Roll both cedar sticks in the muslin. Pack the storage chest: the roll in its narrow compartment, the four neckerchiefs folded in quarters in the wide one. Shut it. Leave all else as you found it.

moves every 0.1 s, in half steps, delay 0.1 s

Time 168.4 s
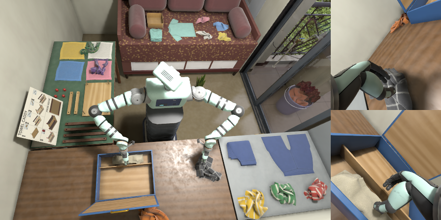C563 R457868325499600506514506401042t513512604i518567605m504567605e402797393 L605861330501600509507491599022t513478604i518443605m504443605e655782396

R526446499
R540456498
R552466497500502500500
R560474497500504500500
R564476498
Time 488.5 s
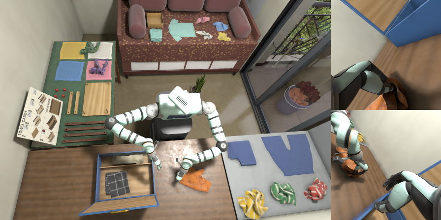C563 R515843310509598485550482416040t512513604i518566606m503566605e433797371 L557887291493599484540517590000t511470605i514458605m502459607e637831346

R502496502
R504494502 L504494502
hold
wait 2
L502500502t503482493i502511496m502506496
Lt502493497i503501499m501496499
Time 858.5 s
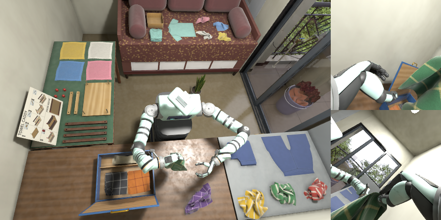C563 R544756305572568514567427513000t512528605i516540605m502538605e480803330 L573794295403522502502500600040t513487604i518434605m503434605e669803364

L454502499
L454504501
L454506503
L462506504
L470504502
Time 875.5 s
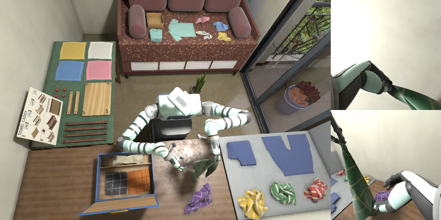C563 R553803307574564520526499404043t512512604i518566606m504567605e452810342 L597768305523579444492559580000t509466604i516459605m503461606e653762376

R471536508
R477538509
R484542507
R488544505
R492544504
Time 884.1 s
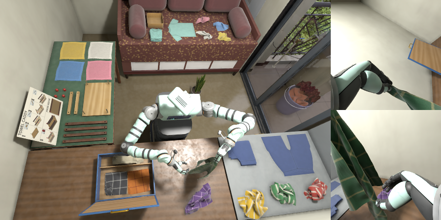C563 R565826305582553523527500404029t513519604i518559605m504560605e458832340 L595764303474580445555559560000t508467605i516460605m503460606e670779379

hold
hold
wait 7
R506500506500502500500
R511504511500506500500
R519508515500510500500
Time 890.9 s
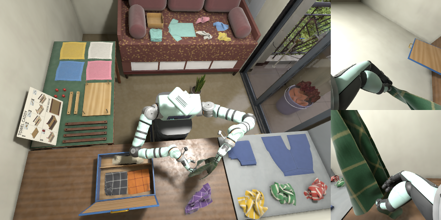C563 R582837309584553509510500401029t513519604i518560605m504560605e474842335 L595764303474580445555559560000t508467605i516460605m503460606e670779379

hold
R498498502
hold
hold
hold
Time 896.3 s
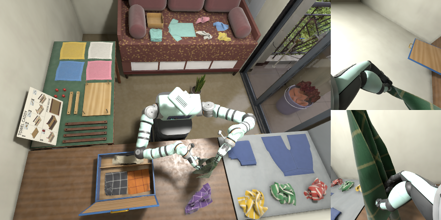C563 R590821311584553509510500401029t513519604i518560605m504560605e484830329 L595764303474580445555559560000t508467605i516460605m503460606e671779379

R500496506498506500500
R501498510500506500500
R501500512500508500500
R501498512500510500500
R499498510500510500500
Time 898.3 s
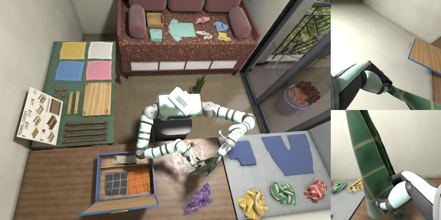C563 R590831313585553499499500400029t513519604i518560605m504560605e484836331 L595764303474580445555559560000t508467605i516460605m503460606e670779379

R496512502
R496512502
R496512502
R496512502
R496510502
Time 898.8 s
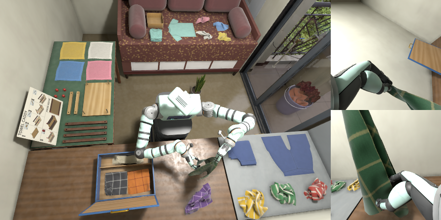C563 R589836313585553499499500400029t513519604i518560605m504560605e483840332 L595764303474580445555559560000t508467605i516460605m503460606e670779379

R498508502
R498506502
R498504502
R498502502
hold
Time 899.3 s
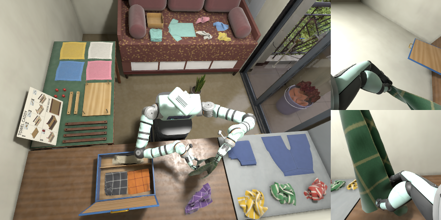C563 R589839313585553499499500400029t513519604i518560605m504560605e482842333 L595764303474580445555559560000t508467605i516460605m503460606e670779379

hold
R498496502
hold
hold
hold
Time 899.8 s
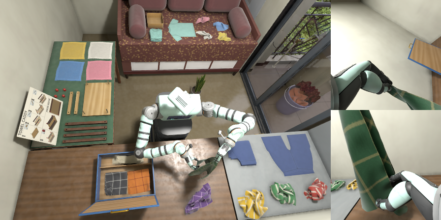C563 R589839313585553499499500400029t513519604i518560605m504560605e482842333 L595764303474580445555559560000t508467605i516460605m503460606e670779379

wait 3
R496496502t500502500i500498500m500498500
R494494500t500504500i500496500m500495500
R492492500i500496500
R492492500t500503500i500496500m500495500
R494494500t500503500i500496500m500495500
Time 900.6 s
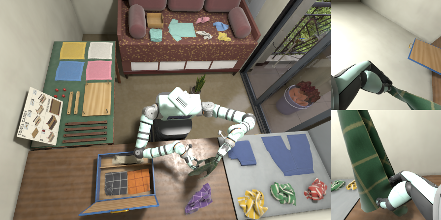C563 R587838313585553499499500400021t513522604i518556605m504556605e481841333 L595764303474580445555559560000t508467605i516460605m503460606e670779379

R496496500i500496500m500495500
Rt500503500i500495500m500495500
Rt500503500i500495500m500495500
Rt500503500i500495500m500495500
Rt500503500i500495500m500495500
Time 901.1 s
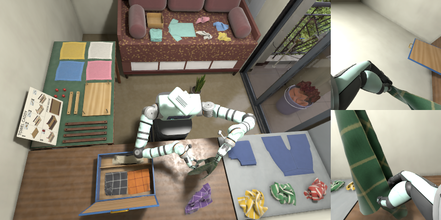C563 R587838312585553499499500400010t513526604i518549605m504548605e481841333 L595764303474580445555559560000t508467605i516460605m503460606e670779379

Rt500503500i500495500m500495500
Rt500503500i500495500m500495500
Rt499504500i500495499m500495500
Ri500494499m500495500
Rt500504501
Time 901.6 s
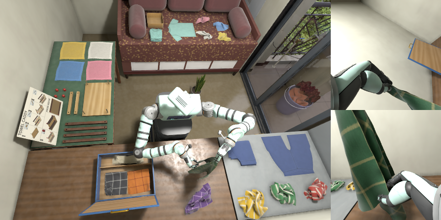C563 R587838312585553499499500400000t513530604i518543605m504541606e481841333 L595764303474580445555559560000t508467605i516460605m503460606e670779379

Rt500505500
Rt500507500
Rt500508499
Rt501509497i499496499m500496498
Rt501516494i498491496m501493496
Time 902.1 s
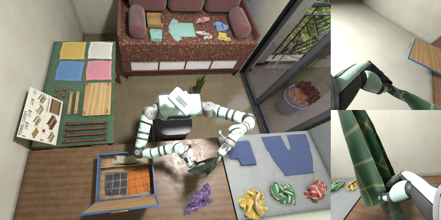C563 R587838312585553499499500400000t513532606i518541605m503541607e481841333 L595764303474580445555559560000t508467605i516460605m503460606e670779379

Rt502521491i498487494m501492495
hold
Rt502521492
hold
hold
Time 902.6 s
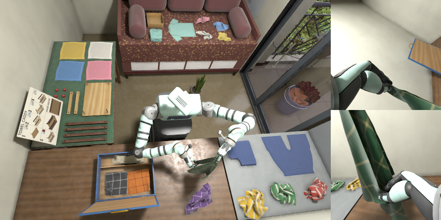C563 R587838312585553499499500400000t513532605i517539604m503539606e481841333 L595764303474580445555559560000t508467605i516460605m503460606e670779379

hold
hold
hold
hold
hold
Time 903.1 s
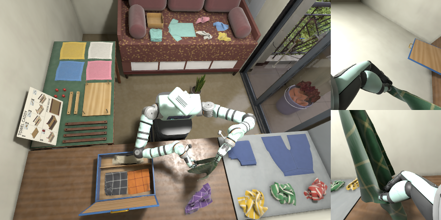C563 R587838312585553499499500400000t513532605i517539604m503539606e481841333 L595764303474580445555559560000t508467605i516460605m503460606e670779379

hold
hold
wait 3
R498496502
R488494499500500504500 L502496502502498498500
R474490497499498512500 L506498500506494498500
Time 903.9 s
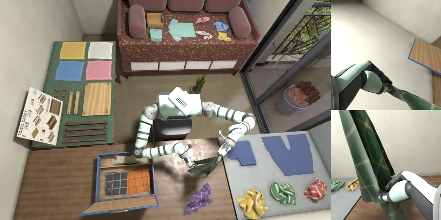C563 R587838312584554499499500400000t513532605i517539604m503539606e481841333 L596764303474580446555559560000t508467605i516460605m503460606e670779379

R460484494499498518500e468454494 L508500500508490498500
R450480491499498522500e462444496 L510500501510486497500
R449480489499496524500e464444500 L512500499512486497500
R451478489499496526500 L514504499512486497500
R453476487497496526500 L514506499512486497500
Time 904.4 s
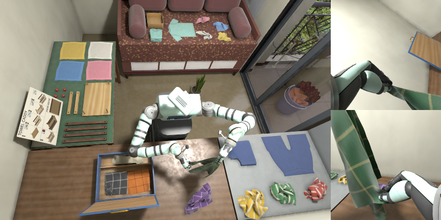C563 R573834309571570500502499400000t513532605i517539604m503539606e470826332 L600765303482586452548550572000t508467605i516460605m503460606e669777380

R455474487497496524500 L514508499512486497500
R455474487499498524500 L514510499512486495500
R457474490499498526500 L514512499512486495500
R460472490499498526500 L514514501512486497500
R465472488499496526500 L516518501510486497500
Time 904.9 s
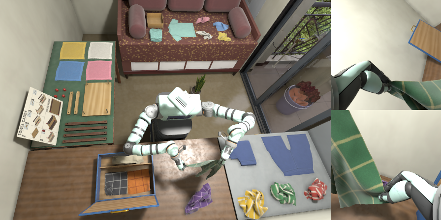C563 R562829306555584500505497400000t512532605i517539604m503539606e465815334 L604769302490591460540540582000t508467605i516460605m503460606e668775379

R467472488499496526500 L516520499510486497500
R467472488497498524500 L516522499512486497500
R469470486497498524500 L514522499512486497500
R473470486499498526500 L514524499512486497500
R477472489499498526500 L514528499512486497500
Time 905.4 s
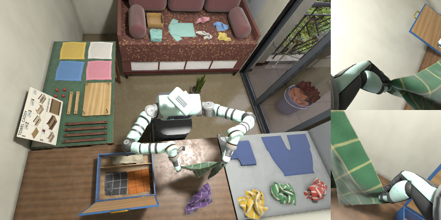C563 R552822301534594500509497400000t512532605i517539604m503539606e464804335 L609776301498595469530530591000t508467605i516460605m503460606e667774379

R481472489499496526500 L516530499512486497500
R483472489497496524500 L516532499512486497500
R487472489497498524500 L514534499512486497500
R489472487497498526500 L514536499512486497500
R493472488499498526500 L516538497512486497500
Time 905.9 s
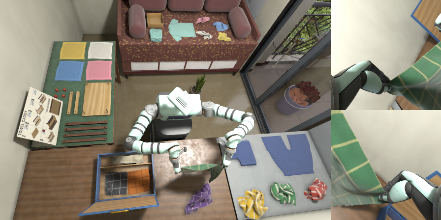C563 R546814297508600499512498401000t512532605i517539604m503539606e470793335 L614787300504598482516517597000t508467605i516460605m503460606e667775378

R497474490499496524500 L514540497512486497500
R499476490497496524500 L514542499512486495500
R501476488497498524500 L514544499512486497500
R505476490497498524500 L514546499512486497500
R506480492497498522500 L514540499510488497500
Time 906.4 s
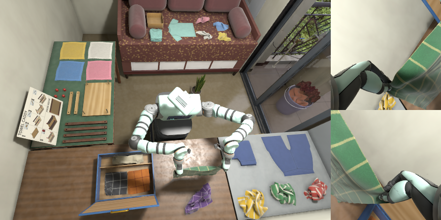C563 R546808293484599497515500401000t512533605i517539604m503539606e479785335 L618800299509599495503505600000t508467605i516460605m503460606e667777376

R506486494497498516500 L510530501506490496500
R504490498497498510500 L506520500504494498500
R502492500500498508500 L502512500504496500500
L500504502
R498496502
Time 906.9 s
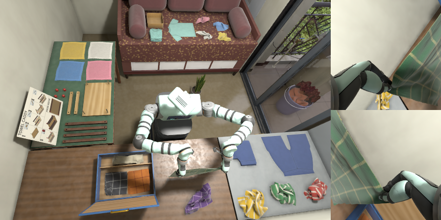C563 R547806292474597496517501401000t512533605i517539604m503539606e484783335 L620806299510599500498500600000t509467605i516460605m503460606e667778375

hold
hold
hold
hold
hold
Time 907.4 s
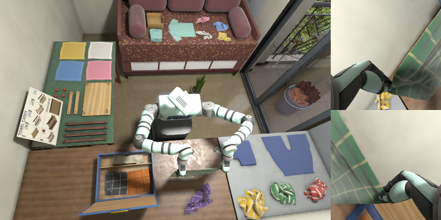C563 R547806292475597496517500401000t512533605i517539604m503539606e484783335 L620806299510599500498500600000t509467605i516460605m503460606e667778375

hold
hold
hold
hold
hold
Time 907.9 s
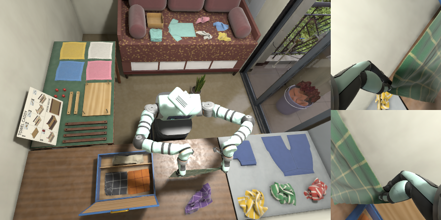C563 R547806292475597496517500401000t512533605i517539604m503539606e484783335 L620806299510599500498500600000t509467605i516460605m503460606e667778375

hold
hold
hold
hold
hold
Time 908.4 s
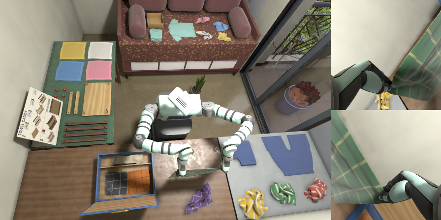C563 R547806292475597496517500401000t512533605i517539604m503539606e484783335 L620806299510599500498500600000t509467605i516460605m503460606e667778375

hold
hold
hold
R498502496502500500500 L500502496502500496500
R499510490506500500500 L503512490506500494500
R497522490510500501500 L501524490510500497500
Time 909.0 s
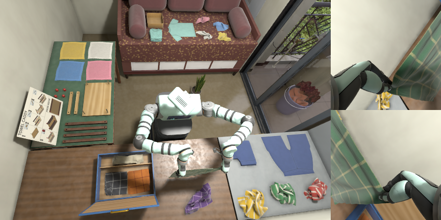C563 R547807291474597497517502401000t512533605i517539604m503539606e484783335 L621807298512599502498499600000t509467605i516460605m503460606e666778375

R496532498512500501500e507526486 L500534496512500497500
R495536510512500501500 L499538510512500499500e496504492
R497536520512500501500 L499536522512500501500
R496534530510500503500 L496532530510500501500
R494534534510500503500 L496534532510500501500
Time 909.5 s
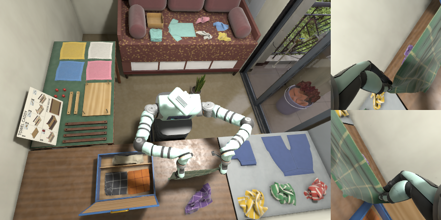C563 R546818294473596509517514402000t512533605i517539604m503539606e483788333 L621818301513598514498487599000t509466604i516460605m503460606e666779373

R494532532510500501500 L496532532510500501500
R494534530510500501500 L496534532510500501500
R494534532510500501500 L496534532510500501500
R494532532510500501500 L496532532510500501500
R494532534510500501500 L496532534510500501500
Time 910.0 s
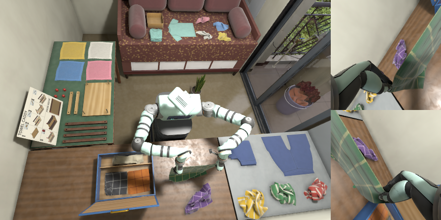C563 R545827301473595516517521404000t512533605i517539604m503539606e481789333 L620828309512597522498478598000t509466604i516460605m503460606e668781374

R494532534510500501500e496522494 L496532534510500503500
R494534532510500501500 L496532534510500503500
R496534532510500501500 L498534532510500501500
R496532532510500503500 L498534532510500501500
R494532532510500503500 L496532534510500501500
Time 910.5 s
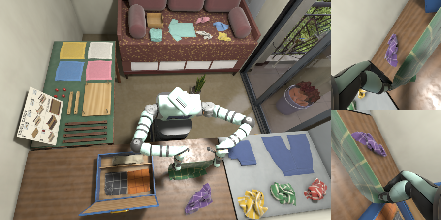C563 R545837310472593525516530406000t512533605i517539604m503539606e479793332 L619838317511595530498470595000t509466604i516460605m503460606e670784376

R494532534510500501500 L496532534510500501500
R494532534510500501500 L496532534510500501500
R494532534510500501500 L496530534510500501500
R494530536510500501500 L496528536508500500500
R494528538510500501500 L496528538508500500500
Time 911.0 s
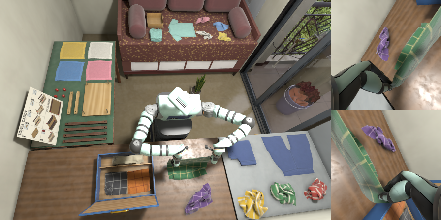C563 R544847319471590533516539409000t512533605i517539605m503540606e478796332 L618847326511592539498461592000t509466604i516460605m503460606e672786376

R494526540510500501500 L496528540510500501500
R496526540508500500500 L496528540510500501500
R496528538508500500500e496522496 L496526538508500502500
R494528538510500501500e498526496 L496526538508500502500
R494526538510500501500e498524496 L496526538510500501500
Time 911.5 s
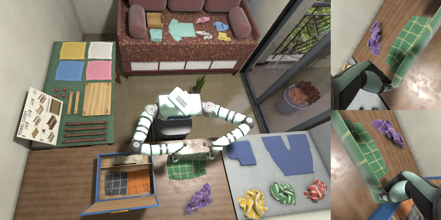C563 R543855330470586541516546413000t512533605i517539605m503540606e477800331 L617855337509588546498454589000t509466605i516460605m503460606e674789378

R494526538508500500500 L496528538510502501500
R494528538508500500500 L496528538510500501500
R496528538510500501500 L496526538508500500500
R496526538510500501500 L496526538508500500500
R494522532508500500500 L496522532508500500500
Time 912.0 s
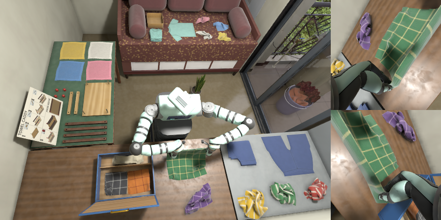C563 R542863340470582548515554417000t512533605i517540605m503540606e477805330 L617864347509584553499447585000t509466605i516460605m503460606e675791378

R495518526506498500500 L497516526506500500500
R497512518 L497510518504500500500
R497506512502500500500 L499506512
L500502508
R498498504
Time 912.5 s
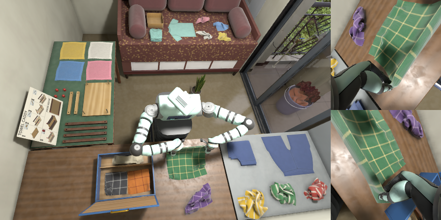C563 R541867345469580551515557419000t512533605i517540605m503540606e477808330 L616868352509582557499443582000t509467605i516460605m503460606e676793378

hold
hold
hold
hold
hold
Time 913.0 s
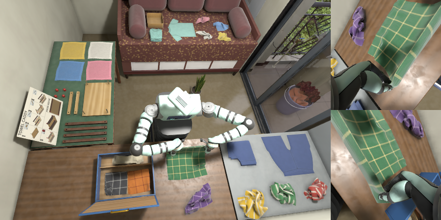C563 R541867345469580551515557419000t512533605i517540605m503540606e477808330 L616868352509582557499443582000t509467605i516460605m503460606e676793378

R498496504502500500500 L500496504504500500500
R498496506 L498496508506500500500
R498498508504500500500 L497496514508500500500
R497498512506500500500 L497496518512500503500
R497496512506500500500 L497496518512502503500
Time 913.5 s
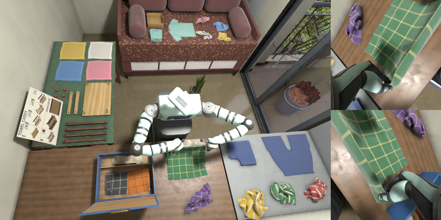C563 R541867347469578554515560421000t512533605i517540605m503540606e477808330 L616868355508578562499438578000t509467605i516460605m503460606e676793377

R497496512506500500500 L497496518512502501500
R497496512506500500500 L497496518512500501500
R497496514506500500500 L497496518512500501500
R499498514506500500500 L499496520514500501500
R499498512506500502500 L497496520514500501500
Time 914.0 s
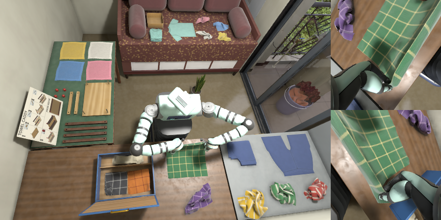C563 R541867350469575558515564425000t512533605i517540605m503540606e478808330 L615867360507570571500429570000t509466605i516460605m503460606e675794377

R497496510e500510500 L497498516510500501500
R498496508504500500500e496512500 L497498512508500500500
R498498508 L497498510506500500500
L500498508504500500500
L500496504
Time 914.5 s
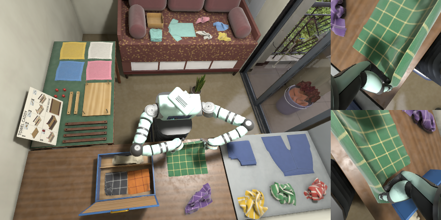C563 R541867352468573560514567427000t512533605i517540605m503540606e478809330 L615867363507565576500424565000t509466605i516460605m503460606e675794376

hold
hold
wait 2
R498498496 L500498494496500500500
R499500490496500500500 L501500484492500500500
R499502482492498500500 L501504474488500499500
